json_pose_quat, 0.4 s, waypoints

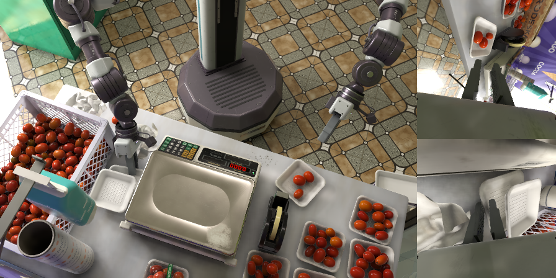R 502 -593 8, 56 -22 -80, 66 -47 58, 13. L 684 -57 115, 37 -69 -62, 23 -58 78, 22. Camera 994 -534 1156, -40 16 -90, 41 91 -2
{"right": {"position": [0.502, -0.593, 0.008], "rotation": [0.241, 0.832, 0.458, 0.201], "gripper": 0.013}, "left": {"position": [0.684, -0.057, 0.115], "rotation": [0.419, 0.880, 0.189, 0.122], "gripper": 0.022}}

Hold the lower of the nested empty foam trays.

{"right": {"rotation": [0.245, 0.832, 0.456, 0.200], "gripper": 0.001}, "left": {"rotation": [0.421, 0.878, 0.191, 0.123]}}
